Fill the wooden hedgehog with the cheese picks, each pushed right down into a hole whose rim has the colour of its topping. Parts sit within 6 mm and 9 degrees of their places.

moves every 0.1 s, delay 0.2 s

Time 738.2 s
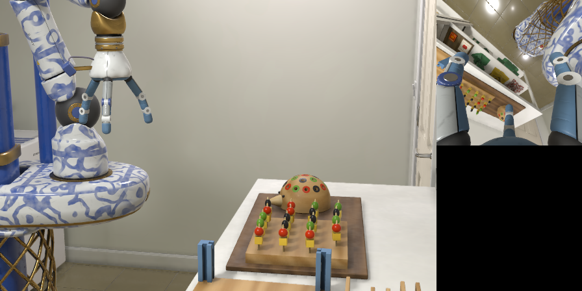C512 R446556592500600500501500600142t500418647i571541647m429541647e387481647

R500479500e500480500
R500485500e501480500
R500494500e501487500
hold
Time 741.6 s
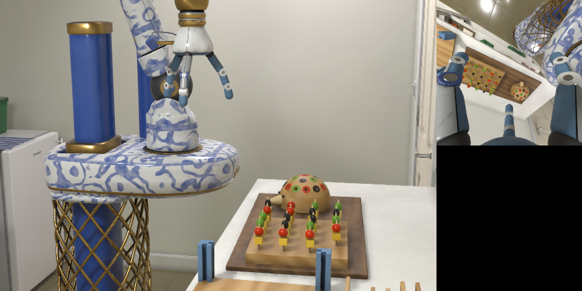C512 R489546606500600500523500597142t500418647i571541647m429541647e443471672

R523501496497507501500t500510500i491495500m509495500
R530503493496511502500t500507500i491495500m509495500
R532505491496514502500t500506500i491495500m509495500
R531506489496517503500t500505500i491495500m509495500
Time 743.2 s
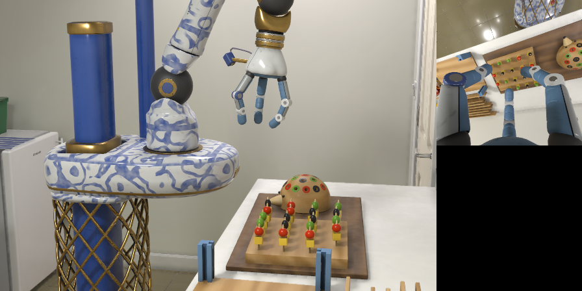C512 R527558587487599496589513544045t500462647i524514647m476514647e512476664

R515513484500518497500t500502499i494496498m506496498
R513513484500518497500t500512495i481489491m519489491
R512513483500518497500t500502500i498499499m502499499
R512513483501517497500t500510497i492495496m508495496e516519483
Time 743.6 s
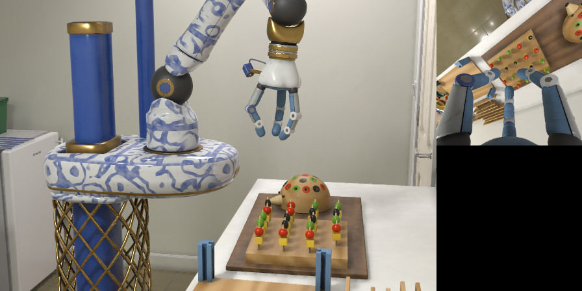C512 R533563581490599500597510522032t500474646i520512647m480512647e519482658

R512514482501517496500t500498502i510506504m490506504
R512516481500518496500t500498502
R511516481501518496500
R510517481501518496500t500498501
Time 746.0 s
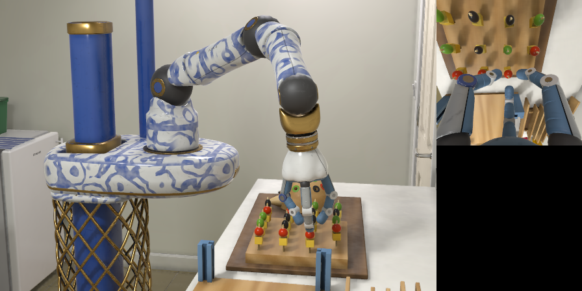C512 R547605553511599508578496438030t500477646i520512646m480512646e530518626

R499510500
R500505500
hold
hold
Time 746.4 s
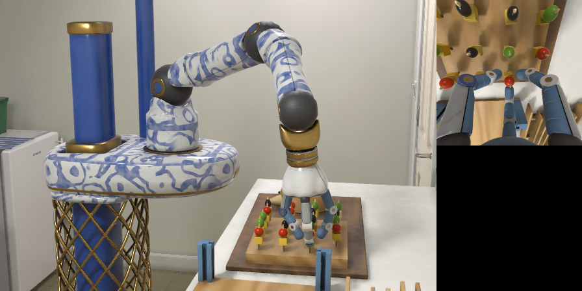C512 R547610553511599507578496438030t500477646i520512646m480512646e530520625

hold
Rt500505500i497498500m503498500
hold
Rt500505500i497498500m503498500
Rt500505500i497498500m503498500
Rt500505500i497498500m503498500
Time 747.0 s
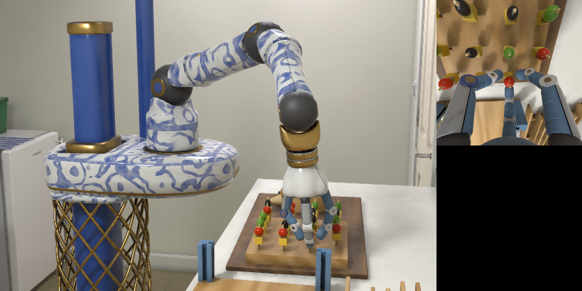C512 R547610553511599507578496438024t500481646i518510646m482510646e530520625

Rt500505500i497498500m503498500
Rt500499500i496498500m504498500
Rt500499500i501500500
Ri501500500m501499500
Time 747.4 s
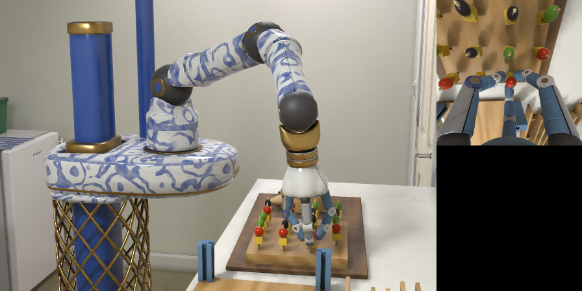C512 R547610553511599507578496438017t500485647i515509646m485508646e530520625

Rt500505498i496498498m503498498
Rt500507498i493496497m505497497
Rt500505498i495497498m503499498
R500497500
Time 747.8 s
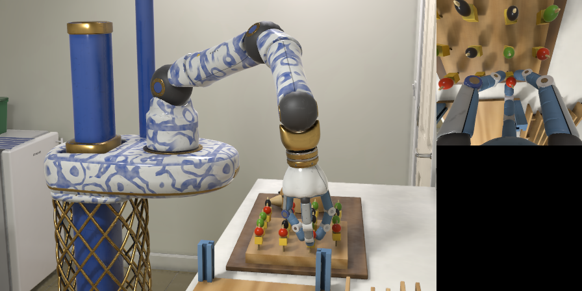C512 R547610553511599507578496438015t500485646i515509646m487507646e530520625

R500492500m504499499
R500486500t500503499
R500481500i495497498m504498498
R500481500
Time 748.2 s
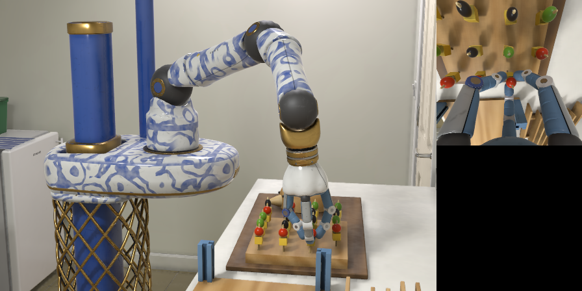C512 R547608553511599507578496438014t500486646i515509646m487507646e530518625

R500486500
R499492500
hold
hold
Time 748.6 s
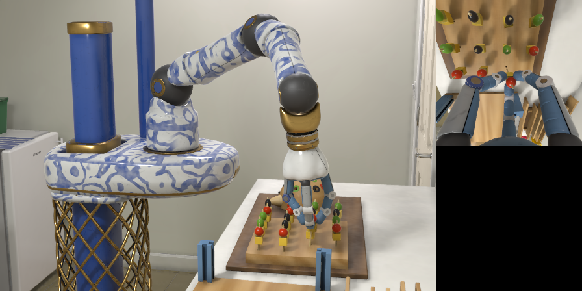C512 R547601553511599507578496438014t500486647i514509646m487507646e529515626

hold
Ri496496498m504500499
Re491492496
R501500500e483486492
Re480486491
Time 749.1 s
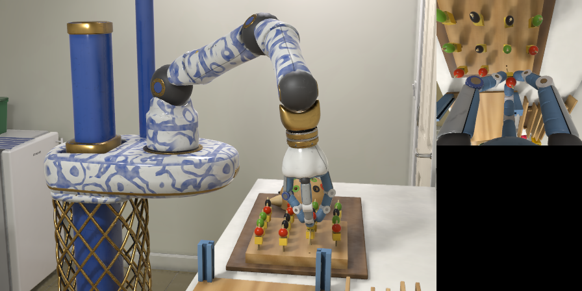C512 R547601553511599507578496438014t500486647i514509646m487507646e527514626

R501499501e481488491
R501499501500499500500e481489491
Re481491491
R500499500
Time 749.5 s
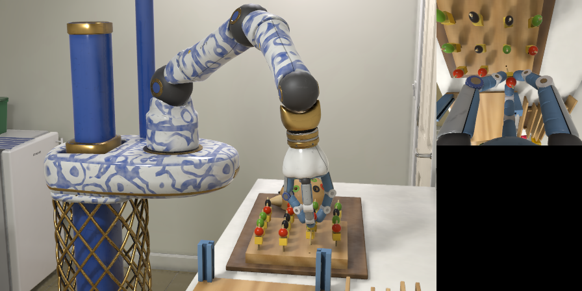C512 R547601553511599507578496437014t500486647i515508647m487508646e521509623

hold
hold
hold
R500495500
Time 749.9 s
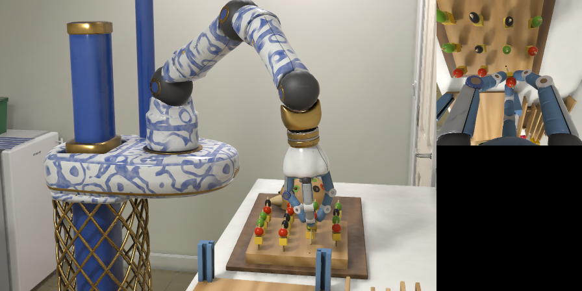C512 R547600553511599507578496438014t500486647i515508647m487508646e516507620

R499491502
R498488505500501500500
R496486509
R493482518502502501500
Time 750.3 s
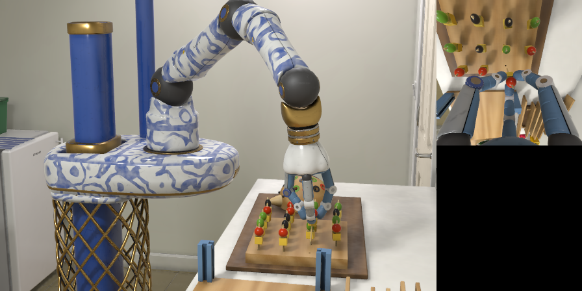C512 R547598553511599507578496438014t500486647i515508647m487508646e516506621

R490480529505502502500
R489480540506502503500t500504498i494497497m504498498
R489481546505502503500
R491483550504502503500t500505498i493496497m505498498
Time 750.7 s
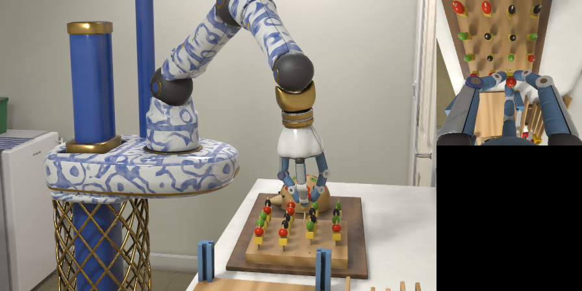C512 R544590563510599511576499435014t500486647i515508647m487508646e513494630

R493486552504501502500
R497488552m506498497
R499489553501499501500
R502490554500497501500
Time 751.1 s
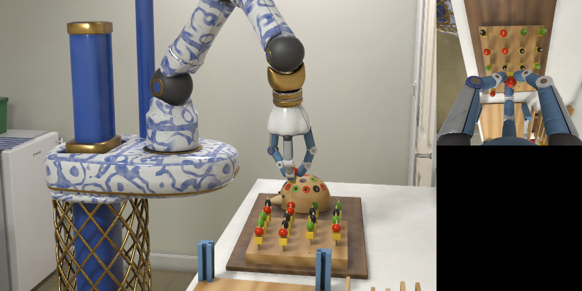C512 R540583585508599515574504433014t500487646i514509646m487507646e508481645

R504491554499495500500
R507492553498494498500
R509493553498493497500
R512495552497492496500
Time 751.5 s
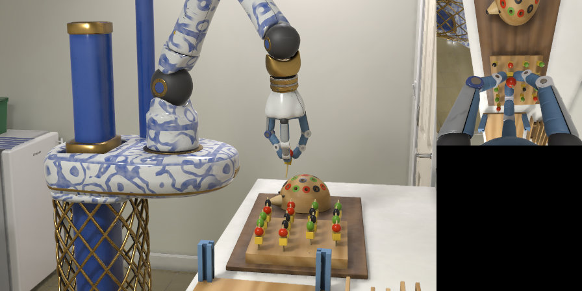C512 R542579605507599514577503436014t500487646i514509646m487507646e502474657

R515497552496491496500
R517500550496490496500
R520504547497489495500t500503499i495496498m503500499
R519509539498490496500i495495497m504500498
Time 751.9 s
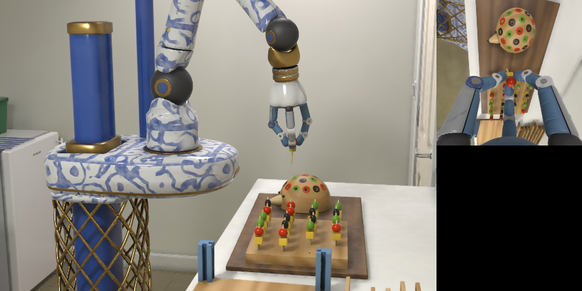C512 R548577631512599509585494447014t500487646i514509646m487507646e489467670

R516512530498492497500t499504498i494495496m505499498
R511513518499495499500i493495496
R505512508t499505498
R501510502t499504498i494496497
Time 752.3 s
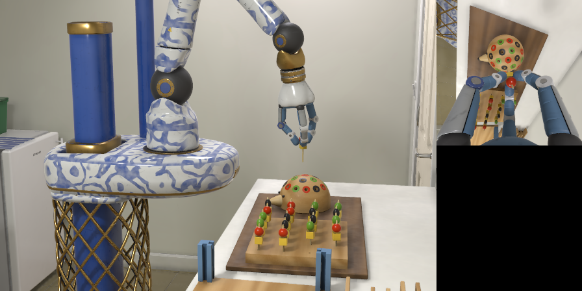C512 R556581646516599506590488459014t500486647i514508646m487508646e490467673

R500508500t499503499i495497498m503500499
R500506500
R500504500i495496498
hold
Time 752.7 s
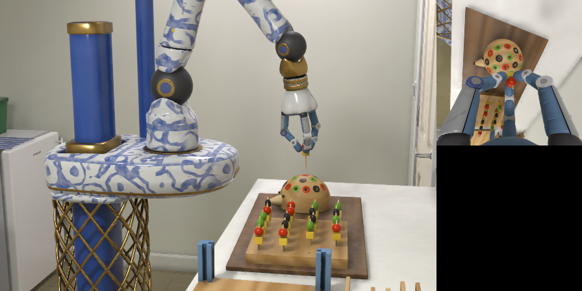C512 R557586648515599507591489460014t500487647i514509646m487508646e494468672

hold
hold
R500501499
R500503498
R499504498500500501500
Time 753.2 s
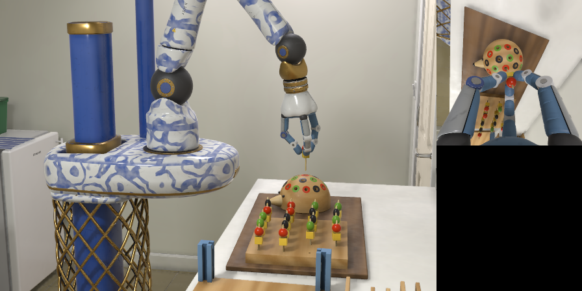C512 R557587648515599507591488460014t500486647i514509647m487508646e495469672

R499504499
R500504499
R500505499
R500505500
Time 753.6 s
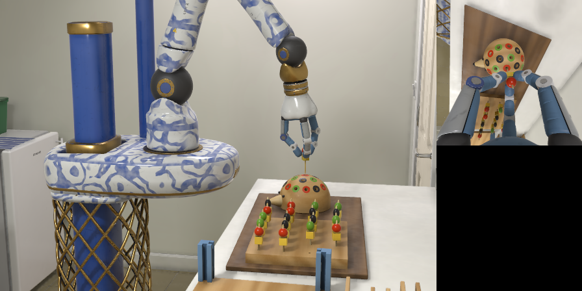C512 R557589647515599507591489460014t500486647i514509647m487508646e496469671

R500505500
R500505500
R500505500
R500505500
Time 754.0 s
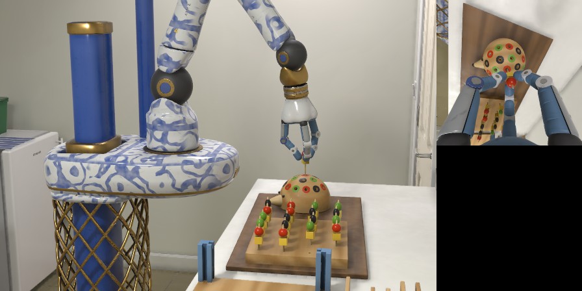C512 R557591647515599507591489460014t500486647i514509647m487508646e498470671

R500505500
R500505500
R500505500
R500506500
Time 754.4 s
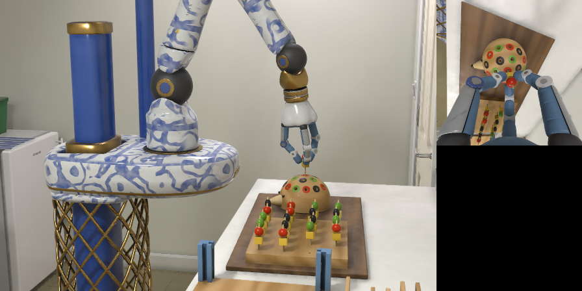C512 R557593647515599507591489460014t500487647i514509647m487508646e499470670

R500506500
R500504500
R500500500t499504498i494496497m503498499
Rm504498499
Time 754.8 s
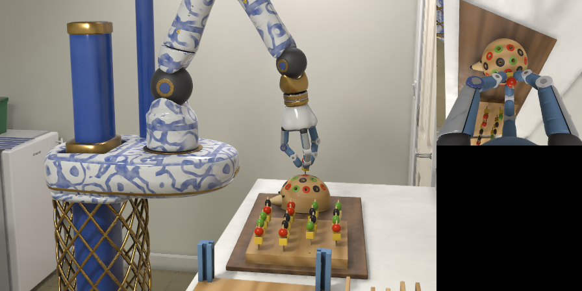C512 R557595647515599507591489460014t500487647i514509647m487508646e501471669

R500500500
hold
hold
hold
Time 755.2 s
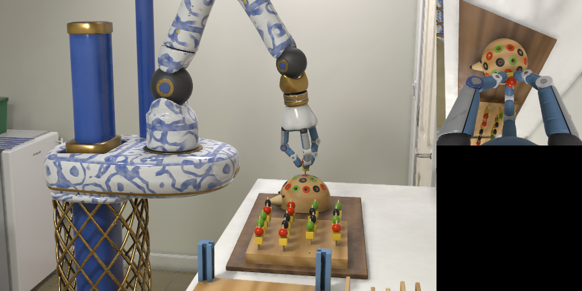C512 R557595647515599507591489460014t500487646i514509646m487508646e501471669

Rt500503498i495496497m503499498
Rt500501499i498499499m501500499
Rt500499500i501500500m499500500
Rt500499500i501501500m499501500
Rt500498500i502501500m498501500
Rt500498500i502501500m498502500
Rt500494500i504502500m496502500
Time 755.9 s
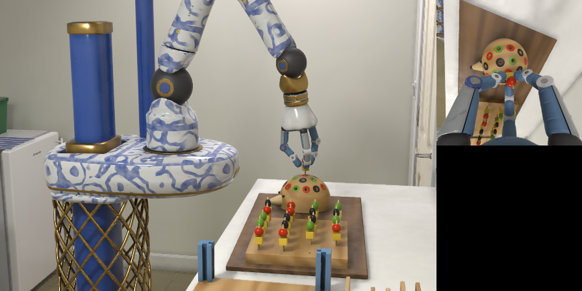C512 R557595647515599507591489460018t500485646i516510647m486509646e501471669

hold
Ri501500500m498501501
hold
R500499500
R499495500m499500500
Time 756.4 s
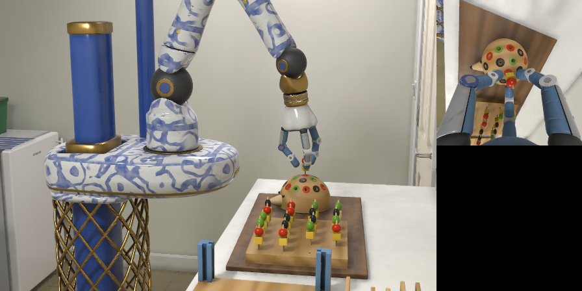C512 R557595647515599507591489460026t500479646i519511647m482510646e501471669

R499490499
R498485498500501500500
R498483497501503499500
R497485492501507499500
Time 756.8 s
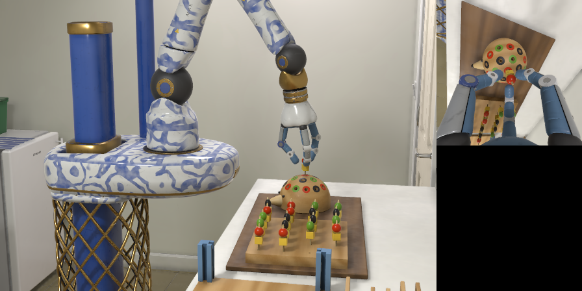C512 R556592647515599507591489460026t500479646i518511647m482510647e499470670

R496489486501510499500
R494493480502513499500
R493496476502516500500
R494499475502518500500
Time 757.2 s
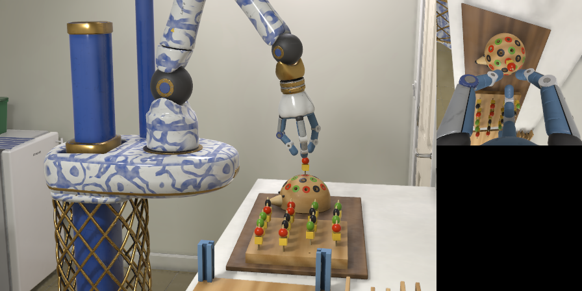C512 R554586641518598506584489447026t500479646i518511647m481511647e493468670

R494502476502518500500
R493503476502518501500
R494503476502517501500
R495503477501517501500
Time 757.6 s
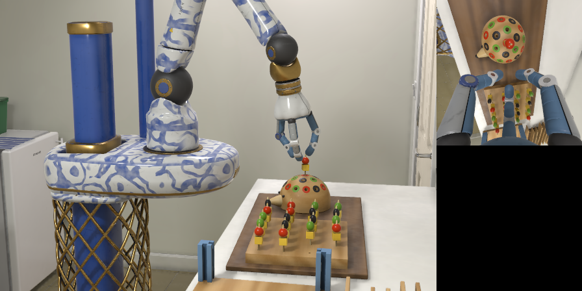C512 R551586630518598505566491426026t500479646i518511647m481511647e495469668

R494505477501517501500
R493505476501518501500
R494506476501518501500
R494507476501518500500
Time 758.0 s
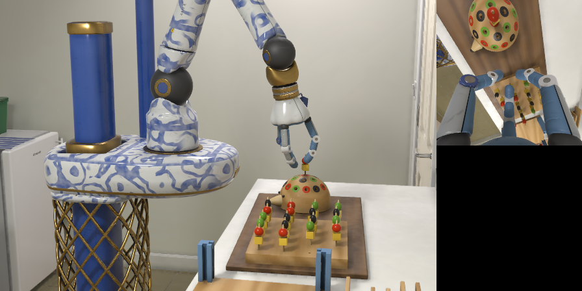C512 R549588621518598503548494412026t500479646i518511647m481511647e497470665

R494509475500517501500
R493511474500517501500
R494513475499516502500
R495514480499512502500
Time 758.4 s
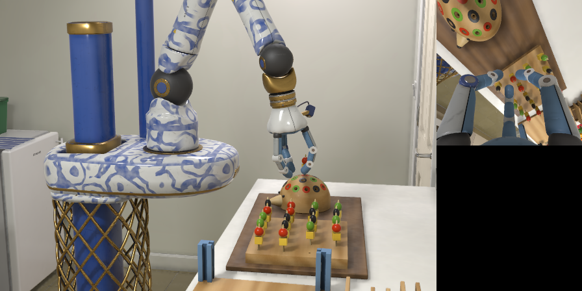C512 R546591610517599499523495403026t500479646i518511647m481511647e502473661

R497514486499508502500
R498511493500505501500
R499508498500502501500
R500506500
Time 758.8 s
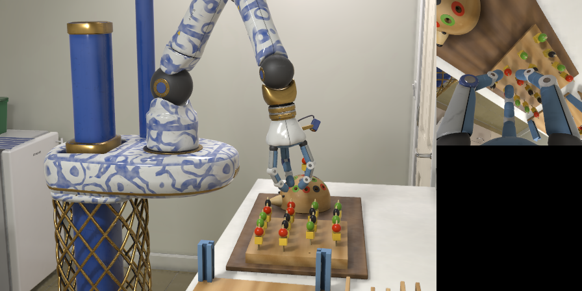C512 R544598602514599496506495400026t500479646i518511647m481511647e509477656

R500504500
hold
hold
hold
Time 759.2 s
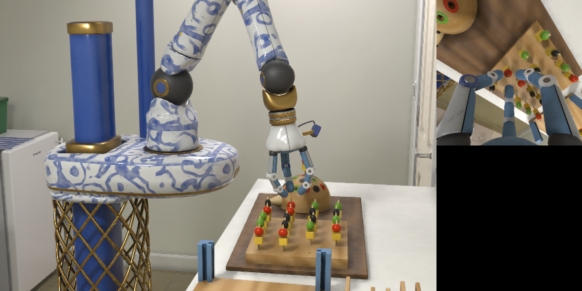C512 R544600602513599496506495400026t500479646i518511647m481511647e510478655

R500504500t500497500i502501500m498501500
R499509500
R499514499t500498500
R499518499
R500517499
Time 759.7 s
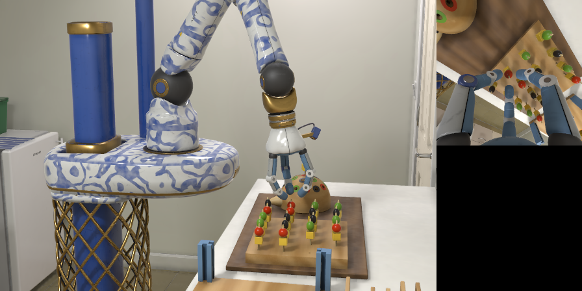C512 R543603602513599496506495400030t500477646i520512647m480511647e512480653

R500512499
R500507500
R499503500
hold
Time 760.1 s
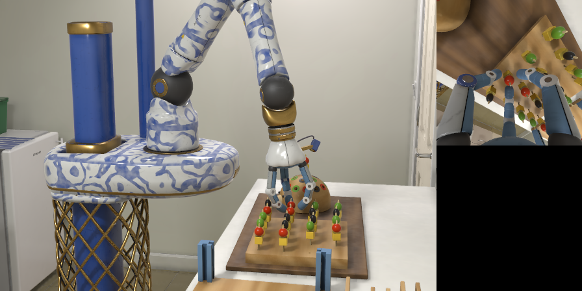C512 R543609601513599496506495400031t500477646i520512647m480512647e514482649

R500500500
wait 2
Rt500502500i498498500m503499500
Rt500504500i496497500m504498500
Rt500504500m504498500
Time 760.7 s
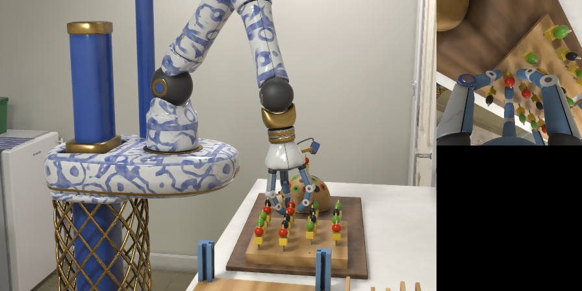C512 R543610601513599496506495400030t500477646i520512647m480511647e514482649

Rt500504500i496498500m504497500
Rt500504500i495498500m504497500
Rt500504500i495498500m505497500
Rt500504500i495497500m505497500
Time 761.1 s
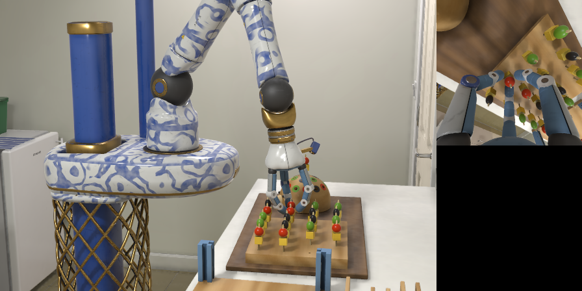C512 R543610601513599496506495400019t500482646i515509647m485509647e514482649

Rt500501500i498499499m502499499
Rt500504498i494496496m506497496
Rt500505497i493496495m507496495
R500499500i494496496m507496496
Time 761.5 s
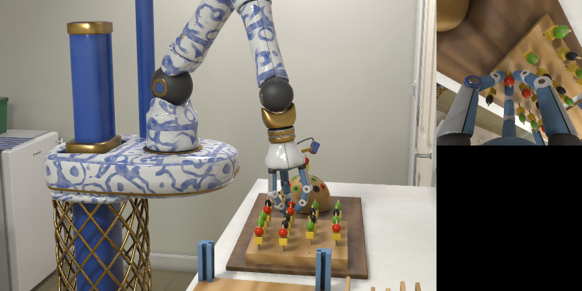C512 R543610601513599496506495400016t500483647i513508647m486508647e514482649

R500495500t500503499i497498499m504498498
R500490500t500503499i497499499
R500483499
R500479499m504497498
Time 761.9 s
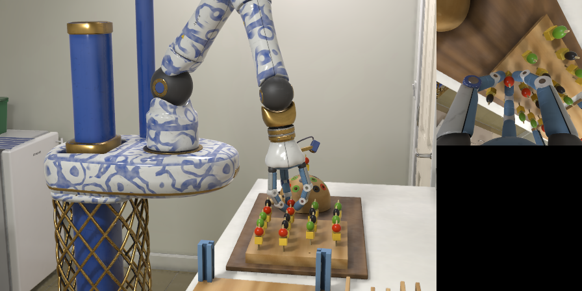C512 R543608601513599496506495400015t500484646i513507646m487508646e513481650

R500484500
R500490500
R500495500
hold
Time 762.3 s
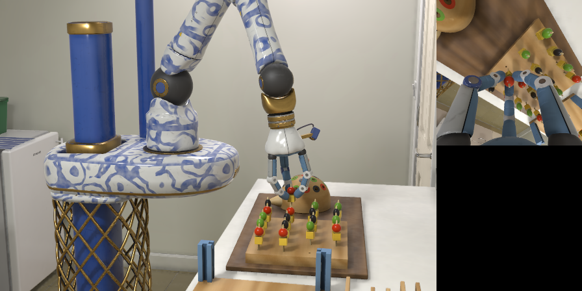C512 R543601601513599496506495400015t500484646i513507646m487508646e511479654

hold
R500500500i496498498m504496498
R500499500t500504498
R500496500
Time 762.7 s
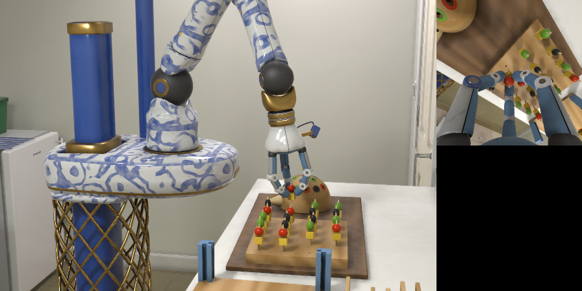C512 R543600601513599496506495400015t500484646i513507646m486508646e510478654

R501493500
R503491501501501499500m505496497
R507490503i496498498
R516488507503501501500m506496497
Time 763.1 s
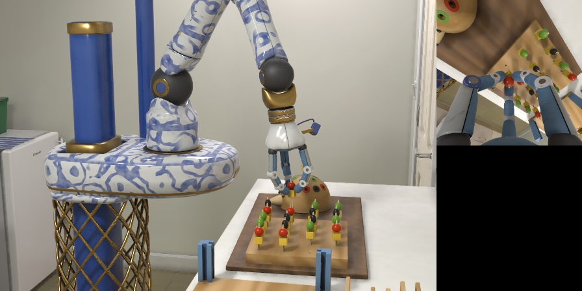C512 R544598601514599496505496400015t500484646i512507646m486507646e509477655

R526487512504501503500
R535489518505501506500t500505498
R540491524505501509500
R541494529504502513500
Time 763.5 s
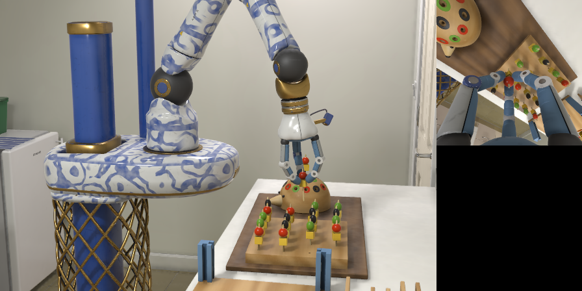C512 R554592607509600502503501400014t500484646i512507646m486507646e513478659

R540497532501503515500i496497498
R535499533498504516500
R530500533495504516500e533525527
R525501532492504515500
